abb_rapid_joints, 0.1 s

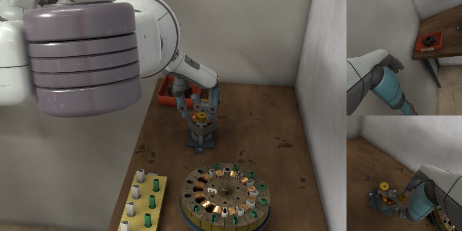R joints 125 37 -113 102 -123 80 -73, 795 -160 104, 0 0 -100, 82 -57 0, 20, tips 22 32 153, 23 91 156, 9 55 92. L joints 48 9 5 128 11 -114 2, 644 264 137, 0 0 -100, -100 0 0, 119, tips 21 14 152, 30 -130 154, 6 -130 154. Torso joints 458. Base. Camera 377 -863 652, 37 74 -56, 89 -45 0
T_ROB_R: MoveAbsJ [124.9,36.7,-113.0,102.4,-123.3,80.2,-72.6], vmax, fine, tool0;
T_ROB_R: g_MoveTo 19.9;
T_ROB_R: Set_thumb [22.0,32.4,153.0];
T_ROB_R: Set_index [22.8,90.7,155.6];
T_ROB_R: Set_middle [8.7,54.9,92.5];
T_ROB_L: MoveAbsJ [48.1,9.4,5.0,128.1,11.4,-114.1,2.2], vmax, fine, tool0;
T_ROB_L: g_MoveTo 119.0;
T_ROB_L: Set_thumb [21.3,13.5,151.9];
T_ROB_L: Set_index [29.9,-129.6,153.6];
T_ROB_L: Set_middle [5.7,-130.1,154.5];
Set_torso [458.2];
Set_base [0.0,0.0,0.0];

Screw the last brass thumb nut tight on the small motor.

T_ROB_R: MoveAbsJ [124.7,37.8,-113.0,100.0,-123.1,78.6,-75.4], vmax, fine, tool0;
T_ROB_R: g_MoveTo 16.6;
T_ROB_R: Set_thumb [21.6,32.0,152.9];
T_ROB_R: Set_index [22.8,81.7,154.6];
T_ROB_R: Set_middle [8.8,54.9,92.1];
T_ROB_L: MoveAbsJ [48.2,9.5,5.0,127.9,11.4,-114.0,2.1], vmax, fine, tool0;
Set_base [0.1,-0.1,0.0];
